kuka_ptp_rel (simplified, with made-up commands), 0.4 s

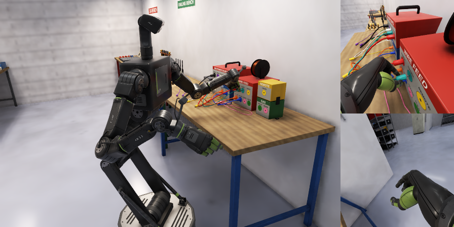R joints -6 42 27 121 60 -65 57, 459 -356 1021, 42 67 -61, 84 -55 -1, 19, tips 14 23 124, 15 71 125, 6 44 74, -10 40 66, -22 39 59. L joints 25 41 21 75 -18 -90 107, 414 729 946, 41 39 -83, 68 -73 -1, 3, tips 15 -35 125, 15 -61 126, 7 -45 63, -10 -43 55, -22 -42 51. Torso joints 449. Base. Camera 623 -1182 1457, -36 87 -34, 93 36 -5

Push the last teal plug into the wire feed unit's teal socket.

L: PTP_REL {A1 1.02, A2 0.15, A3 -0.47, A4 -1.53, A5 -0.18, A6 0.76, A7 0.10}
L: GRIP(0.0)
